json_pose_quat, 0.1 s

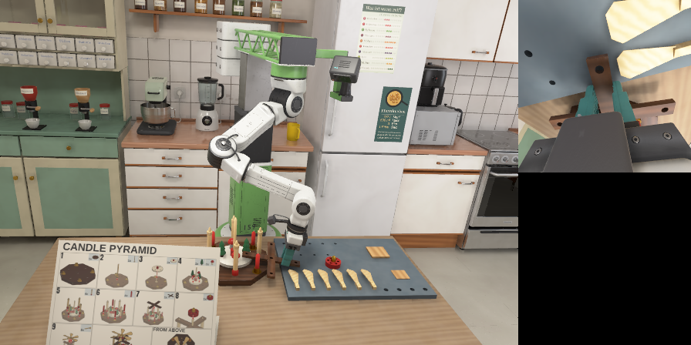R 714 -107 51, -8 -17 -98, 95 -32 -2, 25. Base. Camera 1811 -602 834, -88 30 -36, 30 95 6
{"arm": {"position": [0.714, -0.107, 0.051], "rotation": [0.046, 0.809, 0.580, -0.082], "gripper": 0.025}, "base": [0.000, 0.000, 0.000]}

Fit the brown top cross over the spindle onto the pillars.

{"arm": {"position": [0.722, -0.086, 0.067], "rotation": [0.040, 0.810, 0.580, -0.070], "gripper": 0.000}}
